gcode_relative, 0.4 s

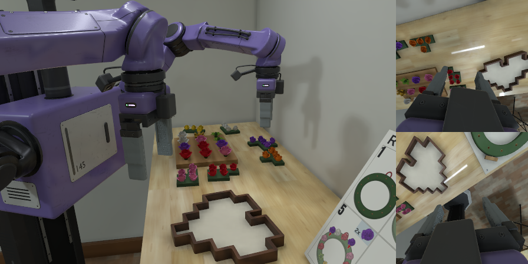R 388 -175 1008, 0 0 -100, -2 -100 0, 94. L 544 256 967, 0 0 -100, 1 -100 0, 67. Base. Camera 617 -607 1208, -30 90 -30, 95 30 -5

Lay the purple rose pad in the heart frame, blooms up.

T1 G91 G1 X-15.9 Y-35.8 Z-0.1 A0.0 B-0.1 C-4.0 S94.0
T2 G91 G1 X-21.7 Y89.0 Z-32.5 A-0.1 B-0.1 C7.0 S40.0
